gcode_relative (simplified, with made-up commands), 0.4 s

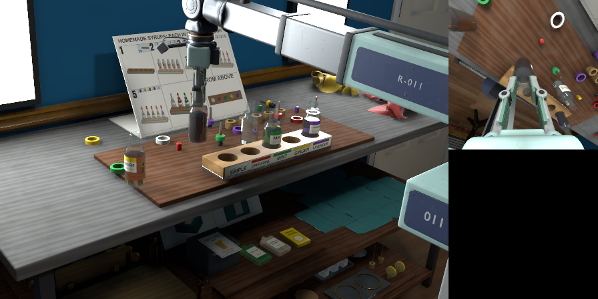R 116 -727 181, 0 0 -100, -73 -68 0, 24. Base. Camera 900 277 588, -60 -69 -39, -77 64 5

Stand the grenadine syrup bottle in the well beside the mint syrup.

G91 G1 X-29.3 Y23.4 Z8.8 A0.0 B0.0 C-31.7 S0.0
